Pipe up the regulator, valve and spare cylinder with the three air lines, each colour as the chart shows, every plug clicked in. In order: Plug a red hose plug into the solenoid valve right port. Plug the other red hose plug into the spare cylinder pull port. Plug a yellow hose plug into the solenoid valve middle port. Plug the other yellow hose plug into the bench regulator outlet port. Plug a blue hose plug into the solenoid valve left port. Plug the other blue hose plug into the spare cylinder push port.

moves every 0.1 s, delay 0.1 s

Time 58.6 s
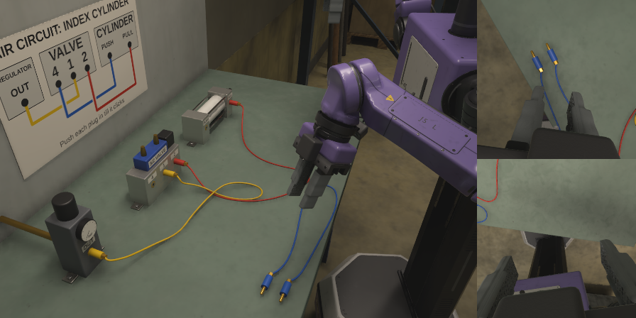C536 R557578514500600500505500600094e612534577 L525624386469593481447500585028e607594346

L496573479499457501500
L497562482499464501500
L499545487499473501500
L499531492500482501500
L500517496500490500500
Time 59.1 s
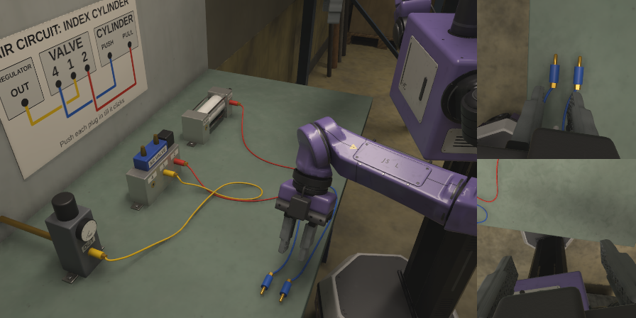C536 R557578514500600500505500600094e612534577 L524650378483593467411500546028e602598347

L500508498500495500500
hold
hold
hold
L497511495
L494523490
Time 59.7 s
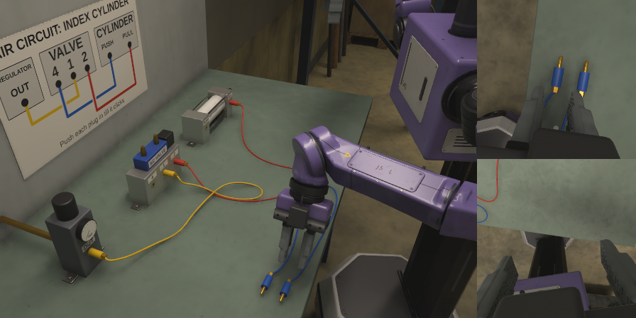C536 R557578514500600500505500600094e612534577 L524652378484593466409500542028e601599348

L493531487
L494531488
L496527492
L498522495
L499515498
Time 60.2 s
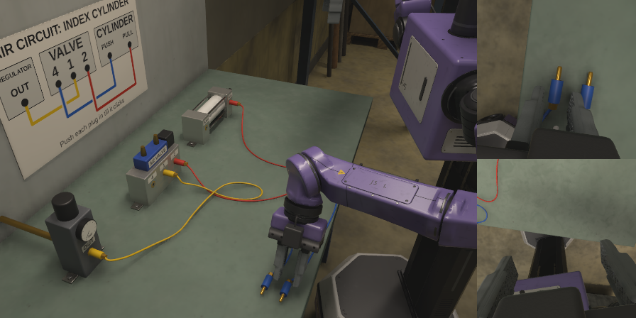C536 R557578514500600500505500600094e612534577 L522663374485593466409500542028e600600348

hold
hold
L500501500
hold
L500500500500500501472
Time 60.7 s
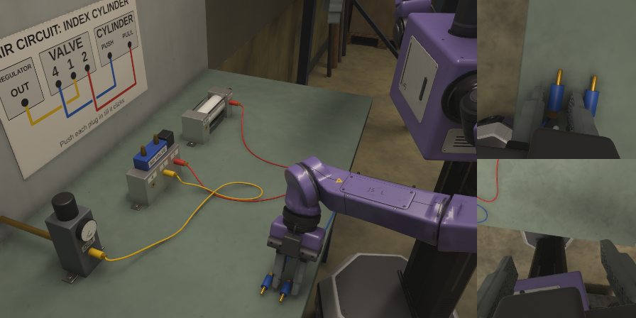C536 R557578514500600500505500600094e612534577 L521666373484593466409500542028e600601348

hold
hold
L500500500500500500500
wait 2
L498486502500502500500
L494472506500506500500
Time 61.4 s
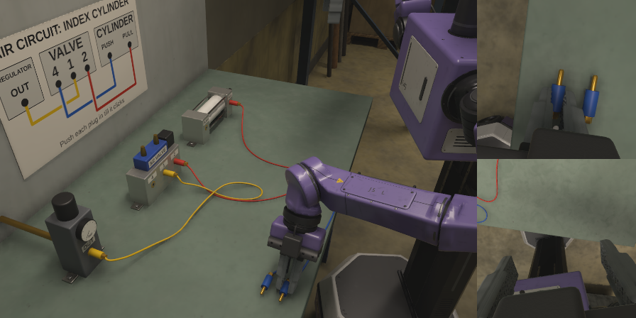C536 R557578514500600500505500600094e612534577 L521666373484593466409500542013e600601348

L482458518500516500500
L470453532500526500500
L456460546500535500500
L447472556500540500500e455512518
L441487562500542500500
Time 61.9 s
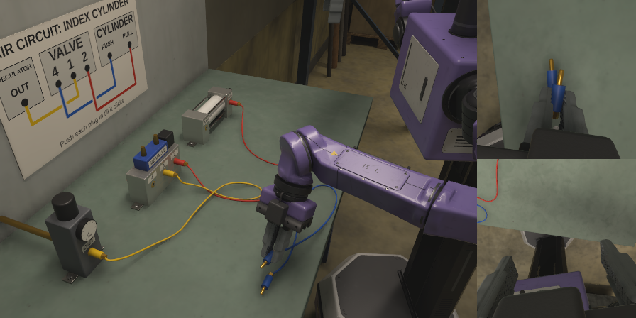C536 R557578514500600500505500600094e612534577 L512651383476593472424500565013e596600349

L439496564500542500500
L439503565500542501500
L438504566501541501500e451519537
L439505566501541501500e452518542
L439506565501540501500e453516547
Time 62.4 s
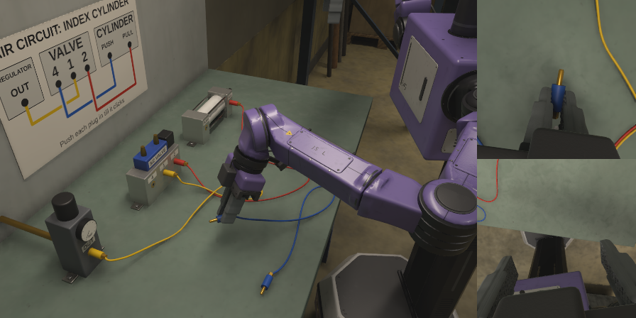C536 R557578514500600500505500600094e612534577 L489650407465593489470500595013e576606360

L441506563500539502500e457514550
L444506559500537502500e460511553
L451506550500533502500
L459508539501528501500
L467510527501522501500
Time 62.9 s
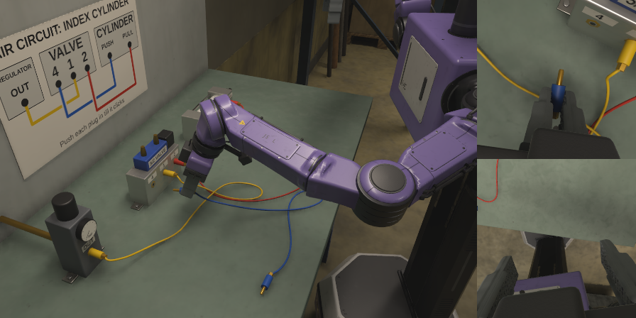C536 R557578515500600500505500600094e612534577 L467652430464593507519500598013e559611380

L474511517500518501500
L483509509500512501500
hold
hold
hold
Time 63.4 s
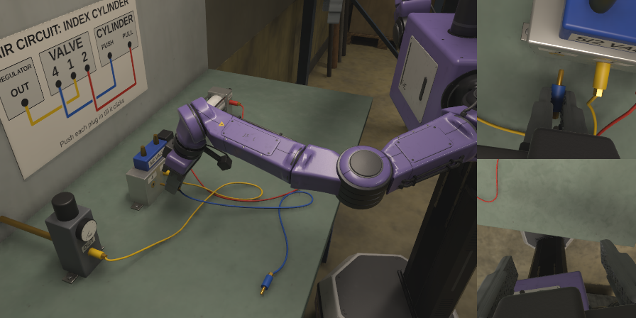C536 R557578514500600500505500600094e612534577 L459655436466593515539500592013e553611391

hold
hold
L494500498
L489500496500499501500
L487500497
L488500499
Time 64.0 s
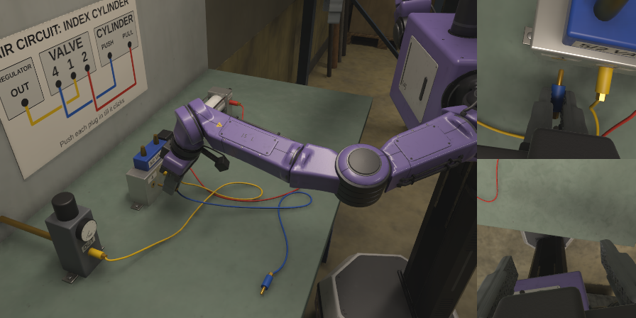C536 R557578514500600500505500600094e612534577 L457656435465593515538500592013e552611393

L489500502
L490499503
L490499504
L489499504
L488500504
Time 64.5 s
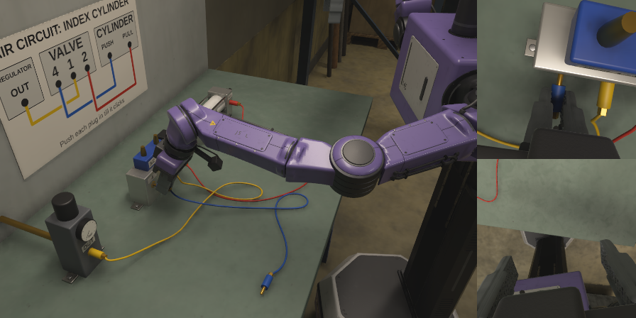C536 R558578514500600500505500600094e612534577 L453656436466593515538500592013e550609398

L487500504500500501500
L487500504
L486500504
L486500504
hold
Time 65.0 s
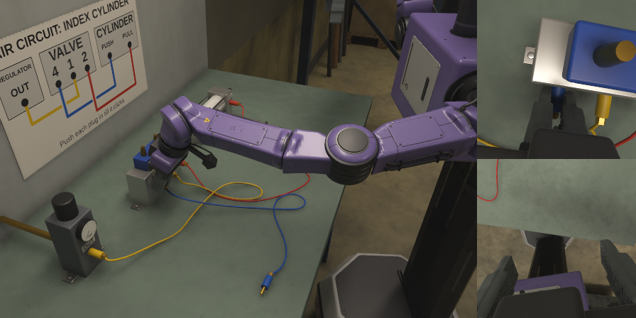C536 R558577514499600500505500600094e612534577 L451655437467593514539500592013e548608403

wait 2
L490500503
hold
L491500502
L495500501e502506493
L499500499
